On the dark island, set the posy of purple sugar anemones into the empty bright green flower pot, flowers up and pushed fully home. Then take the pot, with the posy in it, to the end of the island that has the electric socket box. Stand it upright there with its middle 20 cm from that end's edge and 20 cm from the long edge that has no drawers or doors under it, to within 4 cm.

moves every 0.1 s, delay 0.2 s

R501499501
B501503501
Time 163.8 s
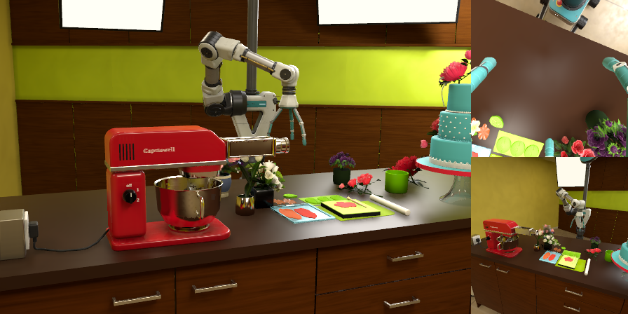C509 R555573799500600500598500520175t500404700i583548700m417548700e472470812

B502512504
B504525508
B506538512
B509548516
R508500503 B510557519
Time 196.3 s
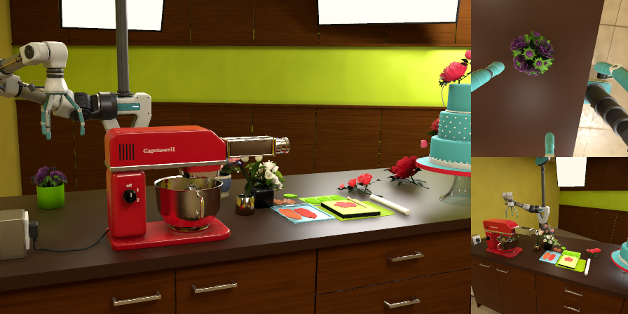C509 R335555705500600500507500600153t500417699i571542700m429542700e260507746

hold
hold
hold
hold
hold
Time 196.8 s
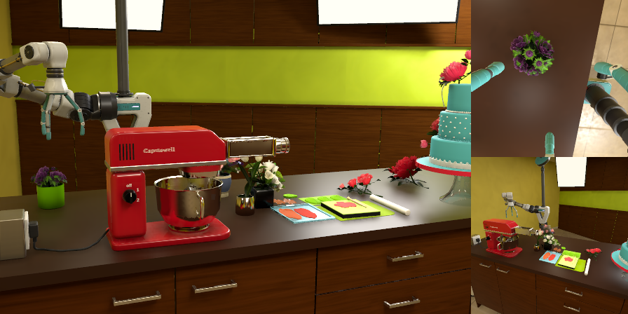C509 R335555705500600500507500600153t500417699i571542700m429542700e260507746

done
